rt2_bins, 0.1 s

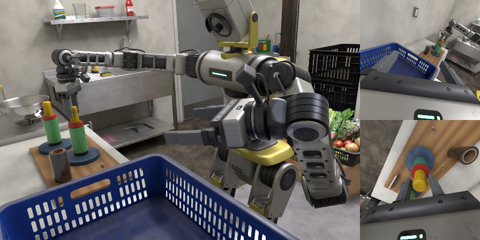R 520 -391 209, 0 0 -100, 61 79 0, 43. L 440 308 334, 51 -84 -16, -85 -53 5, 110. Base. Camera 709 745 522, -48 -82 -33, -85 52 -6

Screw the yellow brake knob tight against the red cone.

0 128 128 128 128 128 129 193 128 128 128 128 128 128 0 128 128 128
